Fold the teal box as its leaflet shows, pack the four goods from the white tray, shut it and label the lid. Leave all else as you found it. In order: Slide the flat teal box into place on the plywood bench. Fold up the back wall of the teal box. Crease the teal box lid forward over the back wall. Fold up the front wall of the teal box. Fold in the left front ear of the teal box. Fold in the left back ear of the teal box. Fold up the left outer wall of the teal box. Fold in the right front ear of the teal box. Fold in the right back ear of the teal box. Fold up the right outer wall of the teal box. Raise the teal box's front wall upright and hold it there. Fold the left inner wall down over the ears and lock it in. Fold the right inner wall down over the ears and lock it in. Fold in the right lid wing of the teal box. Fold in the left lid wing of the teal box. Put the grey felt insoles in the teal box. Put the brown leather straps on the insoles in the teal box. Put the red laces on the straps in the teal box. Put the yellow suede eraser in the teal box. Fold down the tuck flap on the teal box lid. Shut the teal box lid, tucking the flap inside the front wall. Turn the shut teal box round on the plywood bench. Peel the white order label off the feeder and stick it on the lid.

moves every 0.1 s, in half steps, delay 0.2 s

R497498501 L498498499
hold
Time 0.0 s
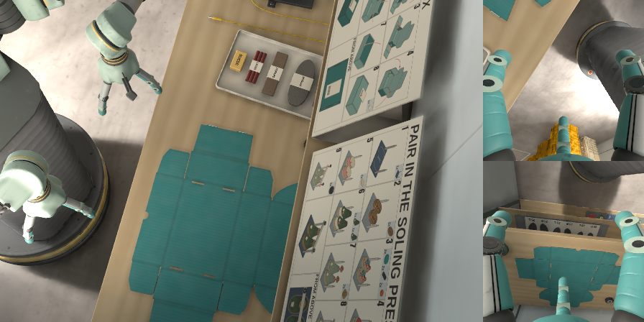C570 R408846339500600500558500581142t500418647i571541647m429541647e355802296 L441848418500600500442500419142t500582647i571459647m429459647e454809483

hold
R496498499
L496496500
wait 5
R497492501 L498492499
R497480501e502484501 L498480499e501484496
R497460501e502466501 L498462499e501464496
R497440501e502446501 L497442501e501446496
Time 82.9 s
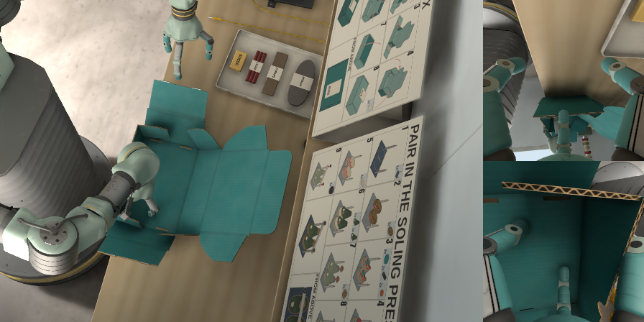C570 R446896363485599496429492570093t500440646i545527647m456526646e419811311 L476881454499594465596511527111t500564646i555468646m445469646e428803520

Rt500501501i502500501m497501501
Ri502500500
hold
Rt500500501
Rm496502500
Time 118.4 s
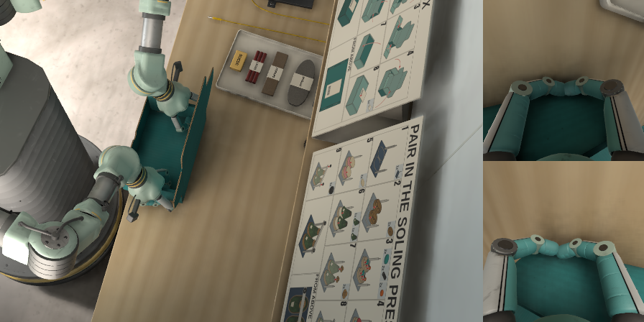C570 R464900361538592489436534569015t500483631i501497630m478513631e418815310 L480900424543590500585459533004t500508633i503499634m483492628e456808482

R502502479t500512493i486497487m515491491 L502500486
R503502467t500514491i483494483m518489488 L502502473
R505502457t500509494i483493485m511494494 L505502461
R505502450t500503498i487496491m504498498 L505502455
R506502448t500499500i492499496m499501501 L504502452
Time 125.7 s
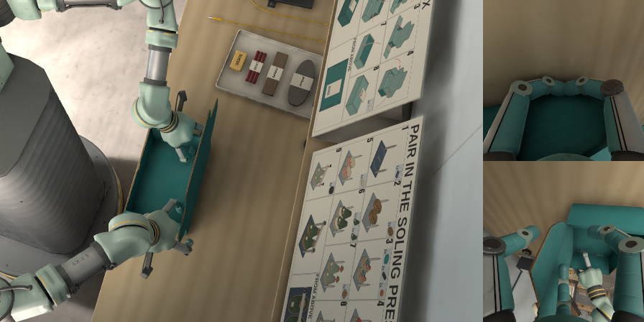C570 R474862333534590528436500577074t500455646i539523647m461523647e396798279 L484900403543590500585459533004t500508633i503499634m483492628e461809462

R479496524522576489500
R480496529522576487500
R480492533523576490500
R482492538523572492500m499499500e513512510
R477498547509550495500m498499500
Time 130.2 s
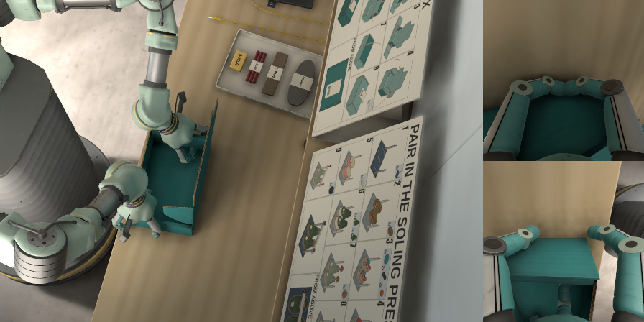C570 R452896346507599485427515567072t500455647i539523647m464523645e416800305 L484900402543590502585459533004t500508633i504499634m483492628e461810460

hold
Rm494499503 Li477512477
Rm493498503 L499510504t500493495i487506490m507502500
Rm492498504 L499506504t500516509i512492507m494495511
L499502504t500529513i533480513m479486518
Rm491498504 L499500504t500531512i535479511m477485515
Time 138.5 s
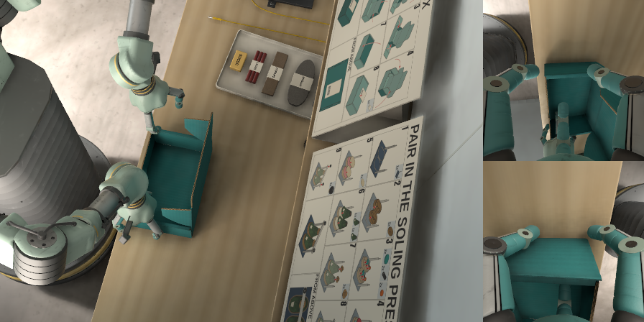C570 R452896344506599485427515567075t500455647i539523647m461525647e415799305 L462862409519598502592482535074t500545647i539477647m461477647e453776473

R492388493498494499500m510495500 L434480590496474500500
R476372490m520491501 L447478593492452503500
R457384461506498502500m521491500 L477478579490432504500
R441410427511500504500 L502478564487422506500
R427444393517500507500m506497499 L522480548487416506500
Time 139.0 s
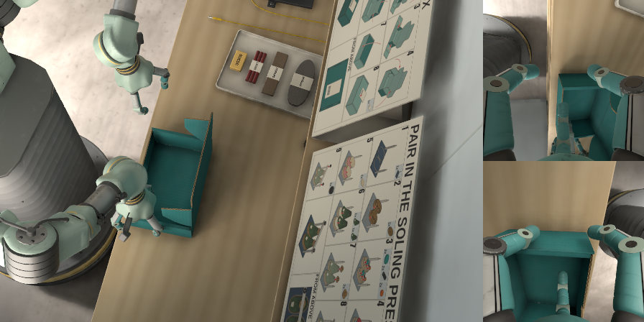C570 R452880343507599484425515564081t500455647i539523647m452527647e411784302 L452860424518598502587483547074t500545647i539477647m461477647e447775489

R424468374521500506500 L531480541487414506500e474518554
R425480377521500506500 L532482539487414506500
R432486391517500505500 L531482541487414506500
R444488415513500505500 L530482542487414506500
R458492438509500504500 L530482542487416506500
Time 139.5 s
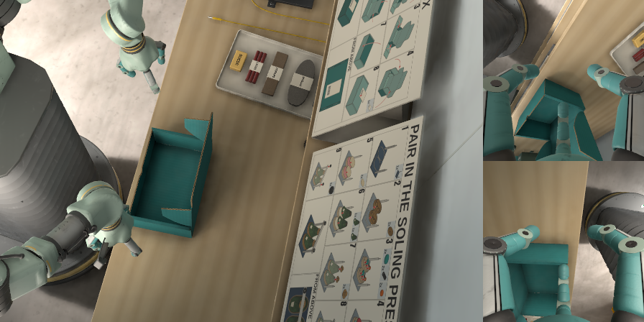C570 R439870323503600495424505565074t500455647i539523647m461523646e391781279 L456857433513599501550492586074t500545647i539477647m461477647e441779501

R475496462 L529484540487422506500
R487498480504500501500 L527486535490430504500
L522486526490444503500e485510520
L516490519493458501500e488502513
L508492512496474500500e493500506
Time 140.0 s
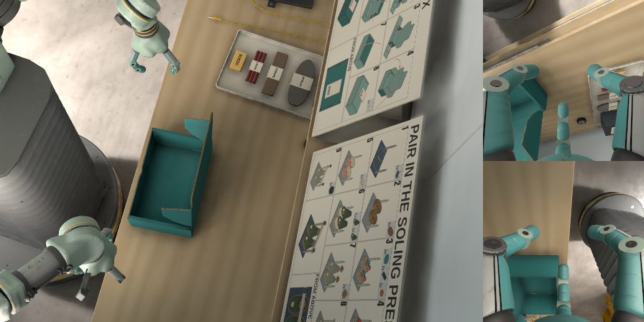C570 R433869314501600501424500565074t500455647i539523647m461523646e382782272 L462854441510600499500501600074t500545647i539477647m461477647e436784508

hold
L499496502500494500500
hold
hold
hold
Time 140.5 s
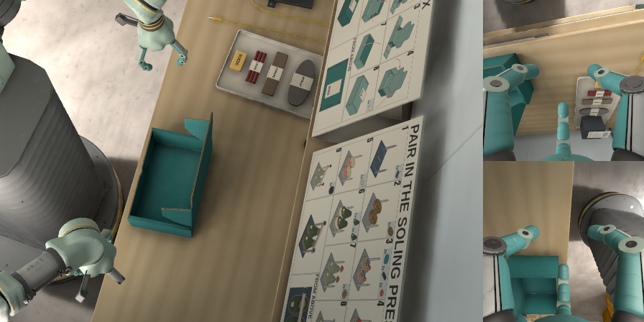C570 R433869313501600501424500565074t500455647i539523647m461523646e382782272 L463853443509600498485504599074t500545647i539477647m461477647e435784510

hold
hold
R496498499 L496496500
hold
R495498496
hold
R496496499
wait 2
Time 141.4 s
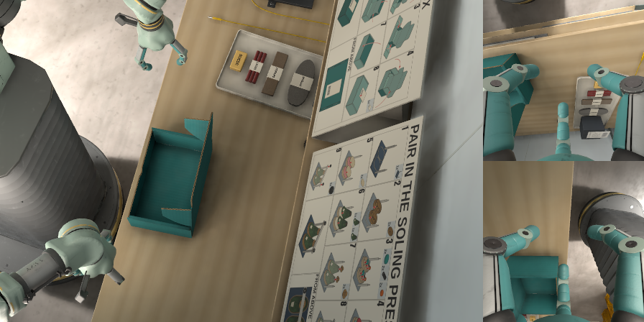C570 R433869313501600501424500565074t500455647i539523647m461523646e381782272 L463853443509600498485503599074t500545647i539477647m461477647e435784510

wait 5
Lt500501500i501500500m499500500
Lt500509502i508496502m492496502
Lt500519502i520489502m480489502
Lt500530500i528484500m472484500
Lt500528498i525486498m475486498
Lt500517498
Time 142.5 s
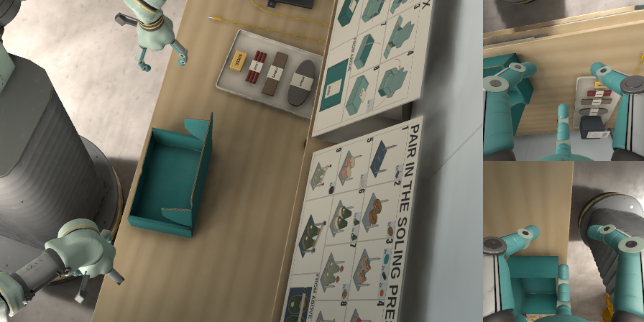C570 R433869313501600501424500565074t500455647i539523647m461523646e381782272 L463853443509600498485503599101t500558649i551471649m449471649e435784510

Lt500510498
Li502499499
Lt500502499
Lt500499500 B501503497
B505513488
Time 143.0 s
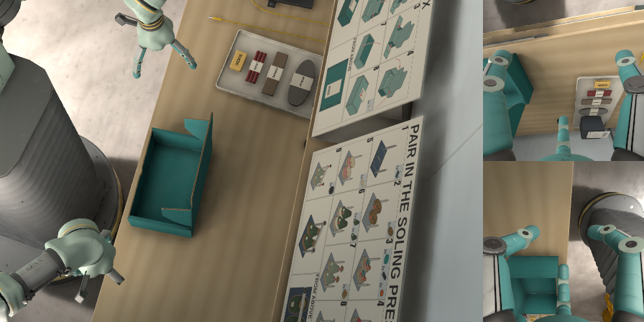C570 R433869313501600501424500565074t500455647i539523647m461523646e381782272 L463853443509600498485503599142t500583647i571459647m429459647e435784510

B510528473
B516542459
B520552449
B522556446
B521554448
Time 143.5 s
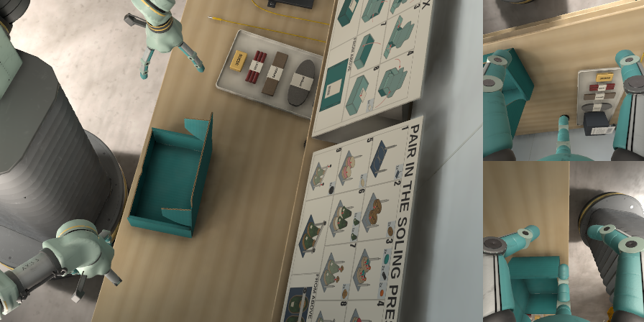C570 R433869315501600501430500571074t500455647i539523647m461523646e379782281 L474852442509600498493503600142t500582647i571459647m429459647e455784512

B518546455
B513533467
B507517482
hold
hold
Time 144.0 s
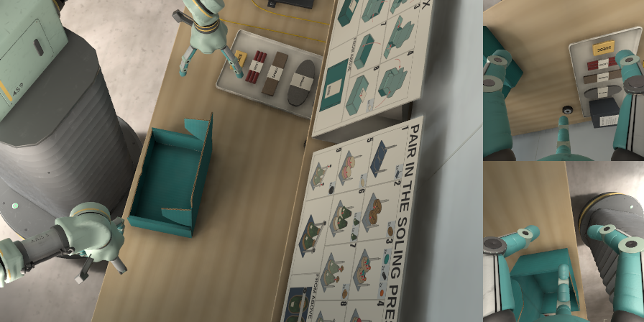C570 R437869321501600501441500581074t500455647i539523647m461523646e375782293 L496854440508600496508504600142t500582647i571459647m429459647e485783511

hold
hold
hold
hold
hold
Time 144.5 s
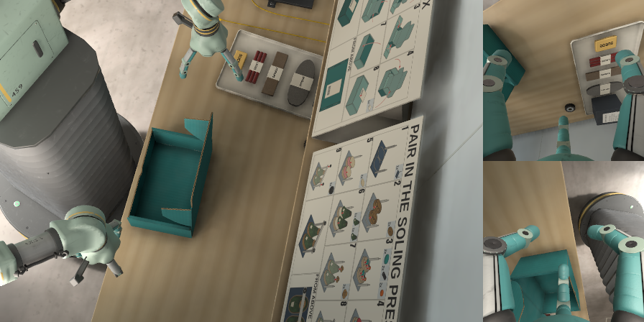C570 R435869320501600501442500581074t500455647i539523647m461523646e376782293 L495853439509600496508503600142t500582647i571459647m429459647e484784511

hold
hold
hold
hold
hold
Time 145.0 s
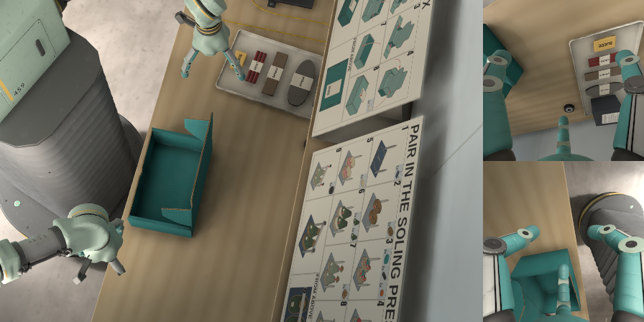C570 R436869321501600501442500581074t500455647i539523647m461523646e376782293 L496853440508600496508503600142t500582647i571459647m429459647e484784511

L516508504502508501500t500494500i495503500m505502500
L536520508503516503500t500488500i490506500m510506500
L566540512504526506500t500489500i490506500
L593554516506536507500t500491499i491505499m508505499
L617568519506546507500t500494499i491505499m508505499
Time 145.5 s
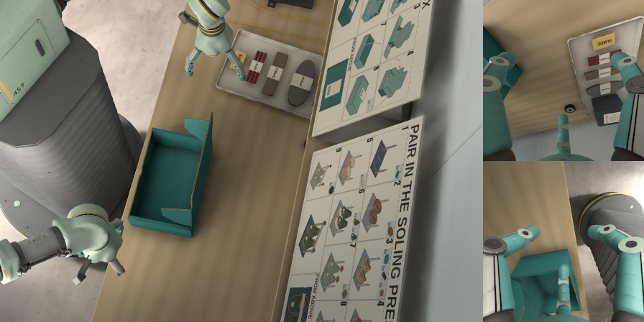C570 R436869320501600501442500581074t500455647i539523647m461523646e376782293 L500855440507600496514503599127t500572647i562464647m438464647e485785511

L635572524507554503500t500494500i496502500m503501500e527536461
L647566527507560494500t500494500i496502500m504502500e527538461
L654554530505564483500t500501501i494504501m506503501
L658534531503566465500t500490502i479512500m521512500
L657522533502566451500t500498500i499500500m501501500
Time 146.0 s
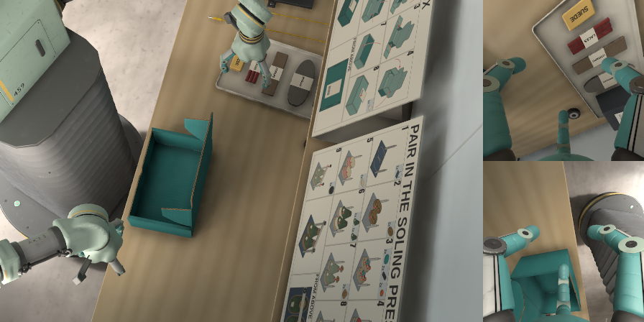C570 R436869320501600501442500581074t500455647i539523647m461523646e376782293 L525868445505600499546499589109t500563647i554469647m446468647e489791505

L640524528503558450500t500489500i490506500m511507500
L613536524502548458500t500503498i510494499m491495499
L574548515502532473500t500503499
L540550508501518487500
L514538502501508496500
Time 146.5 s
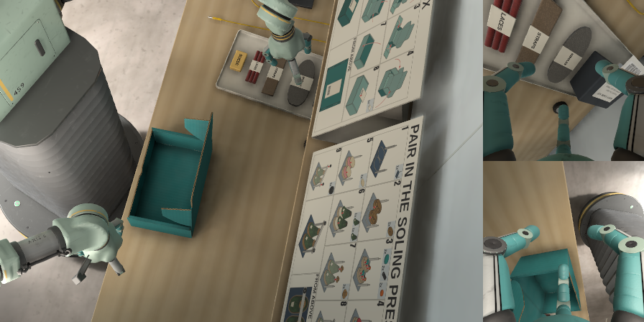C570 R436869321501600501442500581074t500455647i539523647m461523646e376782293 L551875450529596495572482567099t500559647i549472647m451472647e490796505

Li502499500
Lm499499500
hold
hold
hold
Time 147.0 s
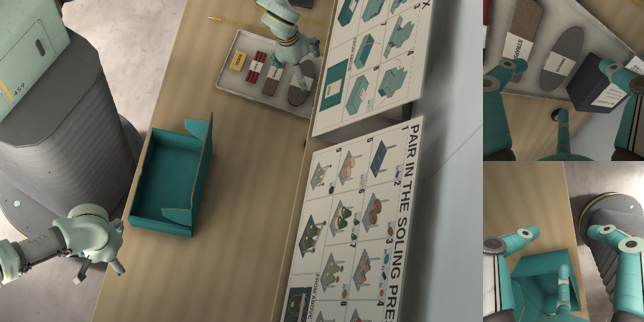C570 R436869321501600501442500581074t500455647i539523647m461523646e376782293 L553880450530595494574480564106t500561646i553469646m447470647e491799504

L500512494501498507500
L506528490502496516500
L514544486505494530500
L523552486507494542500
L526554484508496544500
L525554486506498539500
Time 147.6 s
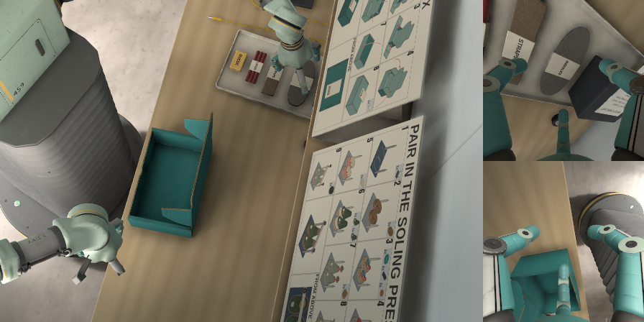C570 R436869321501600501442500581074t500455647i539523647m461523646e376782293 L555886449519598497574488566106t500561646i553469646m447469647e494802495

L520550489504500527500
L516542493
L510530497
hold
hold
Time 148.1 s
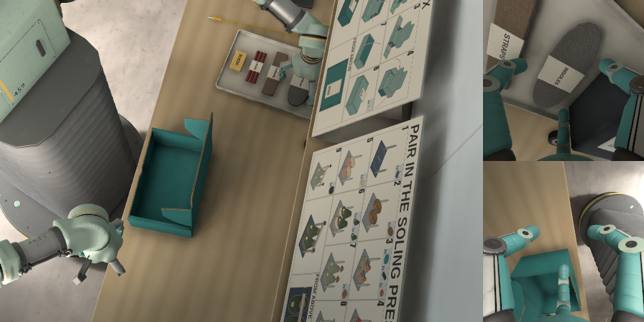C570 R436869320501600501442500581074t500455647i539523647m461523646e376782293 L559896447500600500575500566107t500561646i553469646m447469647e498812476

L500502500
Lm499502500
hold
Lt500498500i499501500m500503500
Lt500490500i492505500m507506500
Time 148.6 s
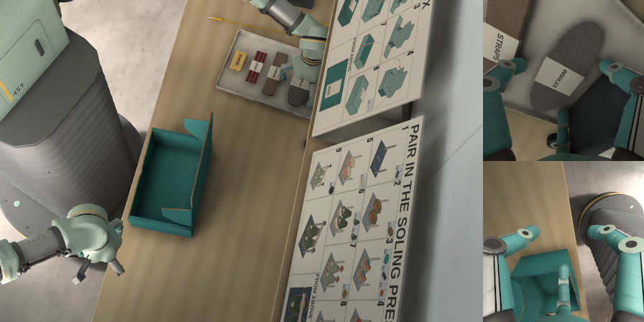C570 R436869321501600501442500581074t500455647i539523647m461523646e376782293 L559897447501600499575500566107t500562646i553469646m447468647e498814475

Lt500488500i489506500m510507500
Li489506500m510507500
Lt500493500i489506500m510508500
Li489506500m510508500
Lt500496500i490506500m510508500
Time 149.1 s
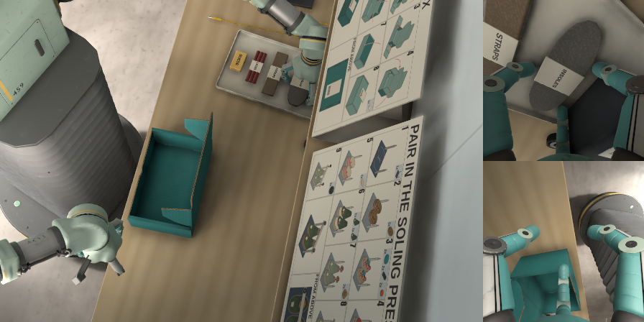C570 R436869320501600501442500581074t500455647i539523647m461523646e376782293 L559897447501600499575500566084t500551646i542476646m457473646e498814475

Lt500495500i501500500m499502500
Lt500496500i495502499m504504500
Lt500492500i489505498m509507499
Lt500490499i483509496m515510497
hold
hold
